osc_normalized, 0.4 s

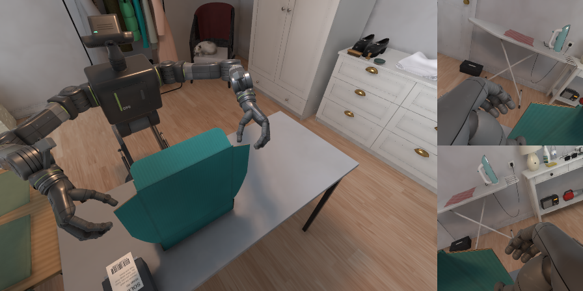R 716 -230 306, 38 73 -57, 89 -46 -1, 43, tips 15 17 124, 21 76 125, 4 75 125, -12 77 121, -27 78 109. L 715 208 310, 39 -72 -57, -88 -47 0, 43, tips 15 -18 124, 21 -75 125, 4 -76 125, -13 -77 122, -28 -77 109. Base. Camera 1069 -138 782, -59 38 -71, 56 83 -1

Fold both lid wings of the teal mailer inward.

[0.089, 0.145, -0.102, 0.000, 0.000, 0.000, 0.20, 0.001, 0.001, 0.000, -0.003, -0.004, 0.000, 0.000, -0.006, 0.000, 0.000, -0.010, 0.000, 0.000, 0.000, 0.000, 0.087, -0.148, -0.110, 0.000, 0.000, 0.000, 0.27, 0.001, -0.034, 0.000, 0.000, 0.028, 0.000, 0.000, 0.017, 0.000, 0.000, 0.010, 0.000, 0.000, 0.000, 0.000, 0.000, 0.000, 0.000]
